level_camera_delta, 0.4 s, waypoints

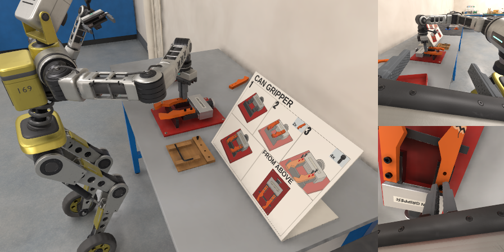R -26 578 985, 0 100 0, -75 0 66, 8. L -410 385 1298, 59 7 -80, -79 26 -56, 110. Base. Camera 657, 0 60 80, 100 0 0

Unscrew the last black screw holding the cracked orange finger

R500500500500476500497 L500500500 B500500500
